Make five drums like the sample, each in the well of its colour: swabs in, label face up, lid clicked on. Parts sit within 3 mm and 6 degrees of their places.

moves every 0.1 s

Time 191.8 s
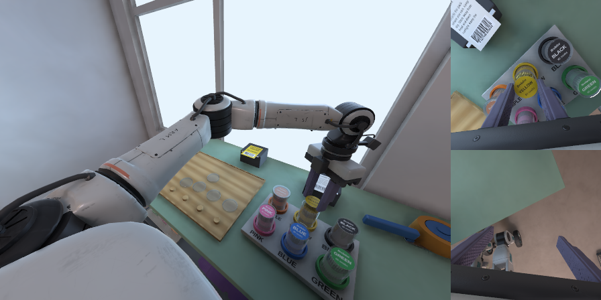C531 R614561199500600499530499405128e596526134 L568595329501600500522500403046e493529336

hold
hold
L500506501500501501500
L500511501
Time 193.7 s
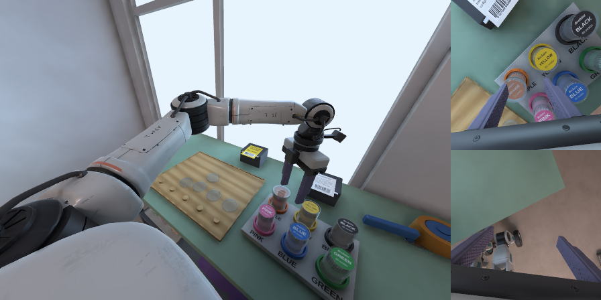C531 R614561199500600500530500405128e596526134 L552595341501600500521500402072e476530343

L458499530e460497508
L458499530e462504507
L458500530500501501500e463506505
L457500530e463503502
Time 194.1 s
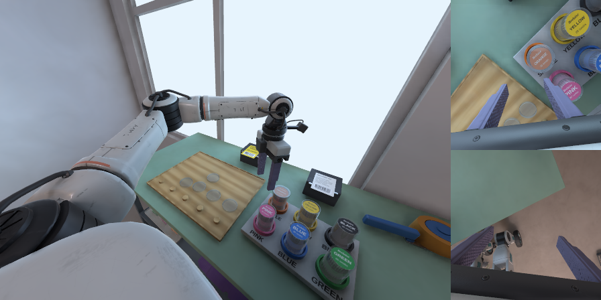C531 R614561199500600500530500405128e596526134 L533595354501600500521500402072e458530346

L457500529
L458500529
L458501530
L458501530
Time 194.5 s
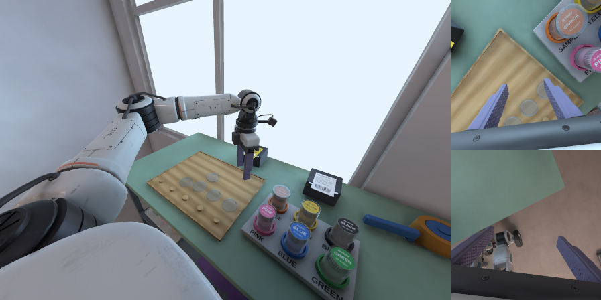C531 R614561199500600500530500405128e596526134 L515595368500600500521500402072e443532345

L458502530
L458505529
L459511528
L462518527
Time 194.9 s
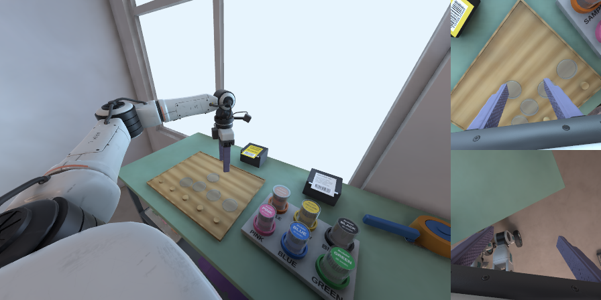C531 R614561199500600500530500405128e596526134 L496597380500600500521500402072e431535343

L468528523
L476536518e491506497
L486535510
L495528504501501500500
